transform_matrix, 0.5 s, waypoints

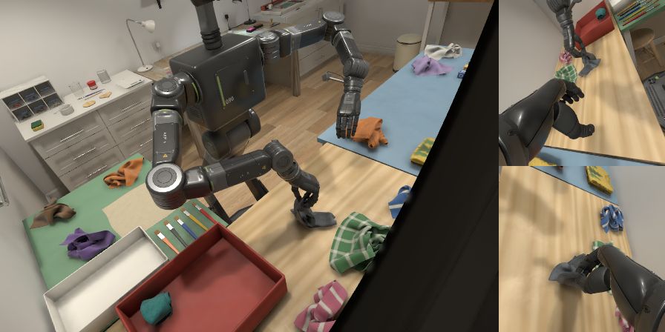R 406 -78 902, -11 -17 -98, 55 81 -21, 0, tips 16 43 122, 21 57 125, 4 56 124, -13 52 122, -27 54 109. L 347 245 968, 3 -7 -100, -37 92 -7, 62, tips 15 -8 124, 21 -85 125, 4 -85 125, -13 -86 122, -28 -88 110. Base. Camera 843 -561 1619, -63 44 -64, 68 72 -17
right matrix: -0.828 0.549 -0.112 0.406 0.561 0.810 -0.173 -0.078 -0.004 -0.206 -0.979 0.902; gripper: 0.000; thumb: 0.016 0.043 0.122; index: 0.021 0.057 0.125; middle: 0.004 0.056 0.124; ring: -0.013 0.052 0.122; little: -0.027 0.054 0.109
left matrix: -0.927 -0.374 0.025 0.347 -0.375 0.925 -0.068 0.245 0.002 -0.072 -0.997 0.968; gripper: 0.062; thumb: 0.015 -0.008 0.124; index: 0.021 -0.085 0.125; middle: 0.004 -0.085 0.125; ring: -0.013 -0.086 0.122; little: -0.028 -0.088 0.110
base: 0.000 0.000 0.000

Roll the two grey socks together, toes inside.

right matrix: -0.828 0.544 -0.135 0.400 0.560 0.803 -0.203 -0.084 -0.002 -0.244 -0.970 0.906; thumb: 0.016 0.051 0.119; index: 0.021 0.049 0.122; middle: 0.004 0.055 0.123
left matrix: -0.930 -0.366 0.025 0.346 -0.366 0.928 -0.067 0.245 0.001 -0.072 -0.997 0.969
